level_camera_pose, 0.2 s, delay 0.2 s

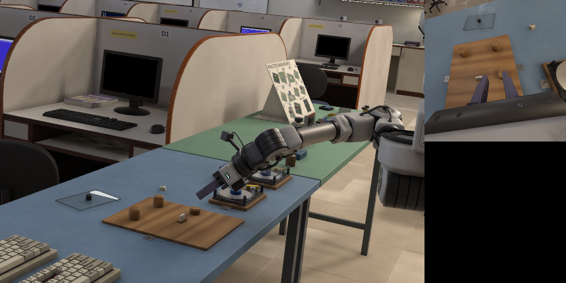R 22 499 1530, -67 69 28, 38 -1 92, 30. Camera 578, 2 23 97, 100 -8 0
R506625632433569528538499592030

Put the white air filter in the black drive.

R499628622434568532544500590030
